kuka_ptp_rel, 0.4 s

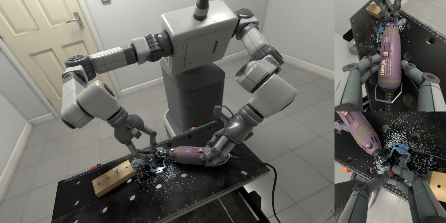R joints -18 94 45 95 -68 75 -108, 624 -436 27, 24 36 -90, 43 -87 -23, 0, tips 0 -10 145, 12 11 146, -12 1 144. L joints 98 -15 -51 55 79 -75 17, 718 -283 35, -10 -73 -68, -78 48 -40, 42, tips 0 30 145, 12 -28 146, -12 -30 146. Torso joints 49. Camera 988 -437 466, -76 17 -63, 34 93 -16

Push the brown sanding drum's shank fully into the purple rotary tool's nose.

R: PTP_REL {A1 -0.20, A2 0.80, A3 -0.22, A4 0.00, A5 0.41, A6 -0.65, A7 0.36}
L: GRIP(27.1)
